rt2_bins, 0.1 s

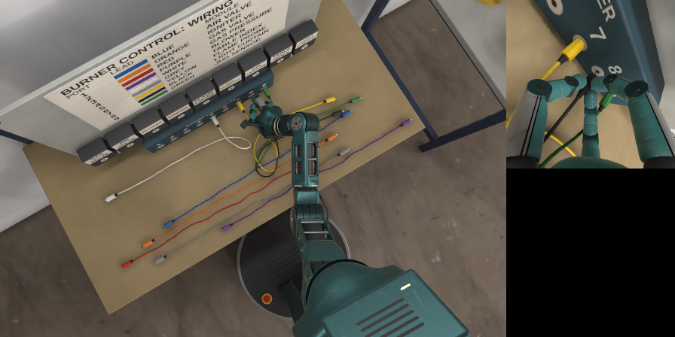R 581 -134 54, 79 -2 -62, 29 -87 39, 10, tips 0 -15 152, 8 5 149, -13 8 152. Base. Camera 269 62 1281, 11 -6 -99, -51 -86 0

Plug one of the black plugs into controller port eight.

0 129 128 128 128 123 128 255 128 128 128 128 128 128 128 128 128 128 128 128
